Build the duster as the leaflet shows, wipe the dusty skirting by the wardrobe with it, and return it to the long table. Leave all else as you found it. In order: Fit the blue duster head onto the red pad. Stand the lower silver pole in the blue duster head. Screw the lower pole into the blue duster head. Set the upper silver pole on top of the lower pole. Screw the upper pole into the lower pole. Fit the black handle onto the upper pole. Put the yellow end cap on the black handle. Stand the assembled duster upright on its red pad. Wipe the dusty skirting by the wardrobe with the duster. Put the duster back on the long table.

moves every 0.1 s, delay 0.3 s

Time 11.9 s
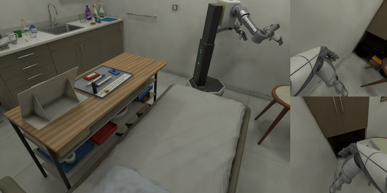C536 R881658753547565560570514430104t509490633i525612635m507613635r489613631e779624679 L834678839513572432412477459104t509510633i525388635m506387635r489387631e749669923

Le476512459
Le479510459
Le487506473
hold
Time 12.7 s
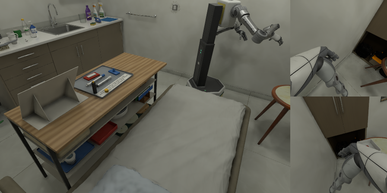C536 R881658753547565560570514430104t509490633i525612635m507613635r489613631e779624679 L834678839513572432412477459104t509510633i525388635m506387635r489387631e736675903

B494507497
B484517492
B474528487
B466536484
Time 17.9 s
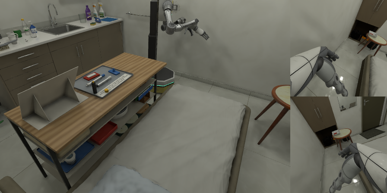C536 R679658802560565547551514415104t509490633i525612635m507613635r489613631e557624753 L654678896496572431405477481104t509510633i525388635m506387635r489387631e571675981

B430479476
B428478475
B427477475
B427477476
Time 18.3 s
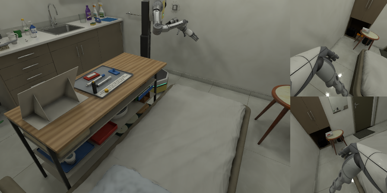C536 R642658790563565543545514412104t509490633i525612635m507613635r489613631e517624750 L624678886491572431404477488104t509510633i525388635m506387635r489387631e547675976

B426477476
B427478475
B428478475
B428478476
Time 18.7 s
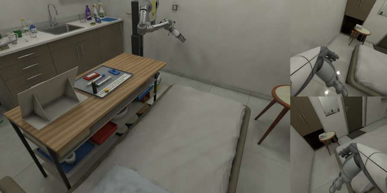C536 R602658780566565538539514409104t509490633i525612635m507613635r489613631e474624749 L590678877486572432403477495104t509510633i525388635m506387635r489387631e520675973

B429478477
B431479477
B434480477
B436480478
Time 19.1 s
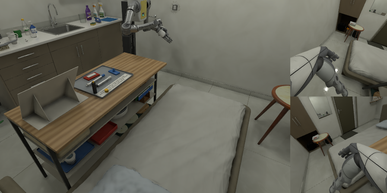C536 R561658774568565533532514406104t509490633i525612635m507613635r489613631e432624752 L556678871482572433403477502104t509510633i525388635m506387635r489387631e493675971

B439481479
B442482481
B446483482
B449484483
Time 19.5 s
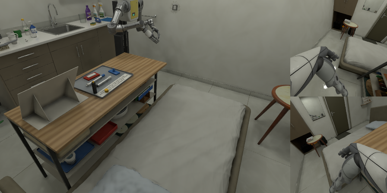C536 R524658770570565529526514404104t509490633i525612635m507613635r489613631e394624757 L525678868477572435403477508104t509510633i525388635m506387635r489387631e470675972

B454485484
B458487485
B463488487
B467489489
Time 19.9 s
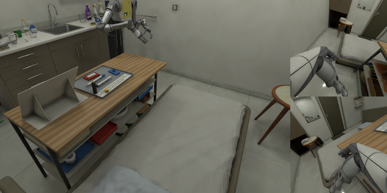C536 R493658769572565525521514403104t509490633i525612635m507613635r489613631e364624762 L500678866474572436404477513104t509510633i525388635m506387635r489387631e451675973

B472491491
B476493492
B482494494
B488496496
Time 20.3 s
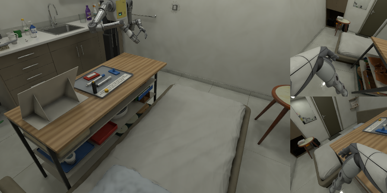C536 R473658769573565522517514402104t509490633i525612635m507613635r489613631e345624767 L483678866471572437404477517104t509510633i525388635m506387635r489387631e438675975

B493498498
hold
hold
hold
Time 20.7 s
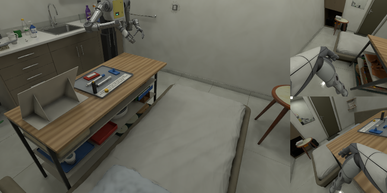C536 R463658769573565521516514402104t509490633i525612635m507613635r489613631e337624769 L475678866471572437404477518104t509510633i525388635m506387635r489387631e433675976

hold
hold
L500499502
L508497503500496498500
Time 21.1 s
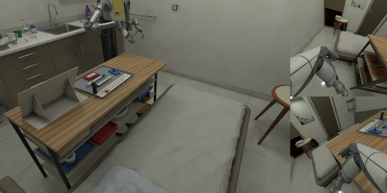C536 R463658769573565521516514402104t509490633i525612635m507613635r489613631e337624769 L475678866470572437405477518104t509510633i525388635m506387635r489387631e433675976

L521494505500488496500e500502493
L534489509499479493500e501502490
L544482515498472490500e501503487
L549474521496468487500e499503484
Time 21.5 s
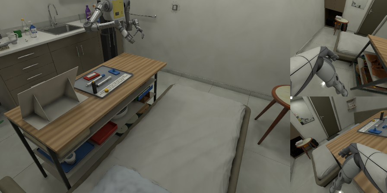C536 R463658770573565521516514402104t509490633i525612635m507613635r489613631e337624769 L478677867474573436403478514104t509510633i525388635m506387635r489387631e433676974

L547469524494466485500e499503482
L539467524493468484500e499503483
L528469522493473485500e499503485
L518475518495481488500e499502489
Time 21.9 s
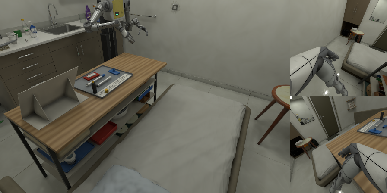C536 R463658769573565521516514402104t509490633i525612635m507613635r489613631e337624769 L498669873513571430403493475104t509510633i525388635m506387635r489387631e433677969

L509485511497489493500e499501493
hold
L501499502
hold
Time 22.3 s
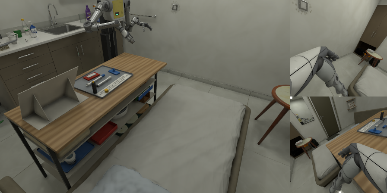C536 R463658769573565521516514402104t509490633i525612635m507613635r489613631e337624769 L510657881548559435417506444104t509510633i525388635m506387635r489387631e432677964

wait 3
L499499502
L499498503
hold
hold
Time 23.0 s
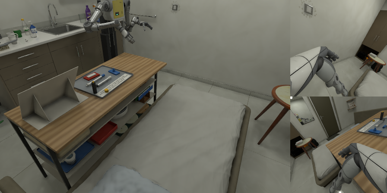C536 R463658769573565521516514402104t509490633i525612635m507613635r489613631e337624769 L511656881550558436418507443104t509510633i525388635m506387635r489387631e432677964

hold
R500499503501500499500
R502498507503500498500
R506497515508499495500e502502500
R509496524513499492500e503503500
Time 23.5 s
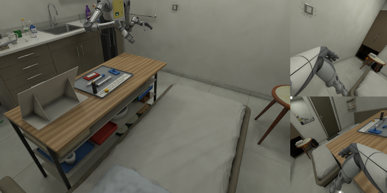C536 R463658770573565521516514402104t509490633i525612635m507613635r489613631e336624769 L511656882550558436418507443104t509510633i525388635m506387635r489387631e432677964

R512494533519499489500e504505501 L500500501
R514491541526499487500e504508503
R514486547532500485500e505508503
R514481552538500483500e505509504
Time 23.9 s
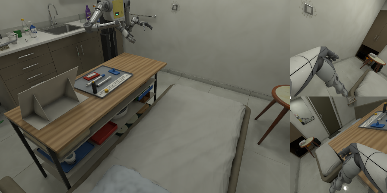C536 R466657777578555530518526405104t509490633i525612635m507613635r489613631e338626770 L511656882550558436418507443104t509510633i525388635m506387635r489387631e432678964

R513475555545500483500e506510504
R511468555552500484500e507512505
R508462552558500485500e507512505
R505457547564500486500e508512505
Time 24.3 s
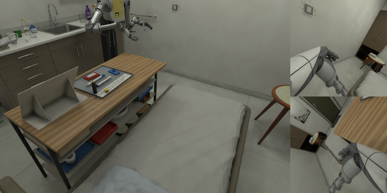C536 R473649797587516548528563428104t509490633i525612635m507613635r489613631e340630772 L511656882550558436418507443104t509510633i525388635m506387635r489387631e432677964

R501454539569499488500e509513506
R499453530574498490500e510513506
R498455519578496493500e511511505
R497459510580494494500e513510504
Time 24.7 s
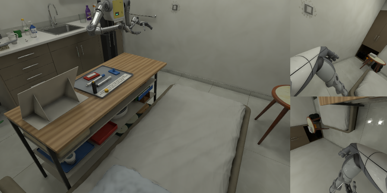C536 R477631817584458534545589498104t509490633i525612635m507613635r489613631e343637775 L511656882550559436418507443104t509510633i525388635m506387635r489387631e432678964

R497467501581493495500e514509504
R498475493583492496500e515508504
R499484488583491495500e516509504
R499494485581491494500e516511506
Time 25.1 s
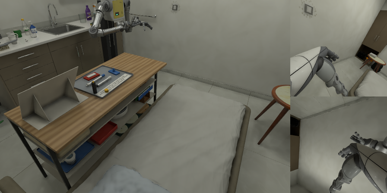C536 R476612821578443476550535579104t509490633i525612635m506613635r489613631e347644779 L511656882550558436418507443104t509510633i525388635m506387635r489387631e432678964

R500505483579493494500e515512508
R501514483577495493500e515512509
R501522485573498493500e515512509
R499530487569502493500e515512509
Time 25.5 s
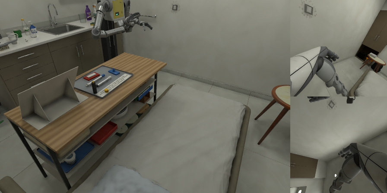C536 R475610813582492443538434564104t509490633i525612635m506613635r489613631e353648781 L511656882550558436418507443104t509510633i525388635m506387635r489387631e432678964

R498536489564506494500e515511509
R496539492558509494500e515511509
R493540496552512495500e514510509
R491539499546514496500e513509508
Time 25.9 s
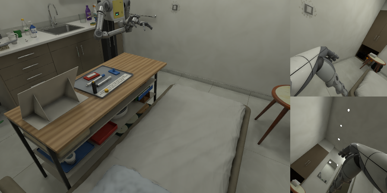C536 R476622807585536461528407474104t509490633i525612635m506613635r489613631e359652784 L511656882550558436418507443104t509510633i525388635m506387635r489387631e432677964

R489537501540515498500e513507507
R487535502533515499500e512507506
R487530503527514500500e511506506
R487526504522513501500e510504505
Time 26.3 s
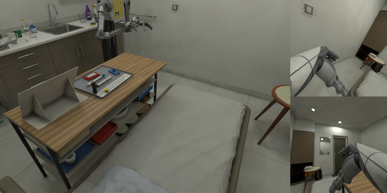C536 R473639806584550481511448415104t509490633i525612635m506613635r489613631e363655787 L511656882550558436418506443104t509510633i525388635m506387635r489387631e432677964

R488521505517512501500e509503505
R490516504512510501500e507502504
R493511503508507501500e505502502
R495506502505504501500e504501501
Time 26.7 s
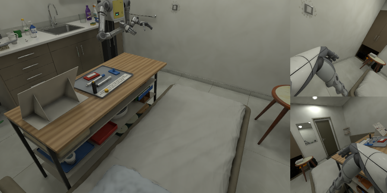C536 R468652807582555485493483402104t509490633i525612635m506613635r489613631e366657789 L511656882550558436418506443104t509510633i525388635m506387635r489387631e432678964

hold
hold
L499499501
hold
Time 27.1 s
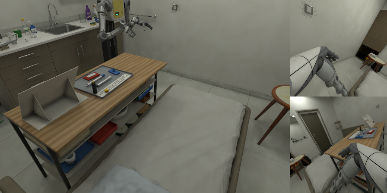C536 R465656808580558484484494401104t509490633i525612635m506613635r489613631e367657790 L511656882550558436418506443104t509510633i525388635m506387635r489387631e432678964

hold
hold
hold
R499498502
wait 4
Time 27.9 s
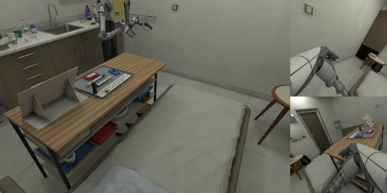C536 R465656809580558484484494401104t509490633i525612635m506613635r489613631e368658790 L511656882550558436418506443104t509510633i525388635m506387635r489387631e432678964

Lr500507501
Lr499535497
Li501500500r499565471
Lr500557448
Lr500529447
hold
